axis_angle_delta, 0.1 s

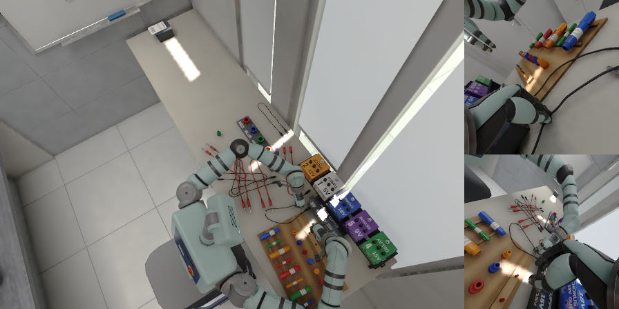R 518 -203 152, 0 0 -100, 17 99 0, 18, tips 13 24 104, 18 55 105, 4 55 105. L 564 -32 12, 0 0 -100, 19 98 0, 0, tips 13 -35 106, 19 -42 105, 3 -38 105. Base. Camera 182 -283 1509, 15 40 -90, 86 -50 -8

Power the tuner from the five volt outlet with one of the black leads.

right position: 0.0 0.0 0.0; gripper: 1.8; thumb: 0.0 0.0 0.0; index: 0.0 0.0 0.0; middle: 0.0 0.1 0.0
left position: -1.7 0.4 -0.1; rotation: -0.09 0.96 -0.27 0.2; thumb: 0.4 -3.5 -1.7; index: -0.4 2.2 -1.2; middle: 0.2 1.1 -0.7
base: 0.0 0.0 0.0
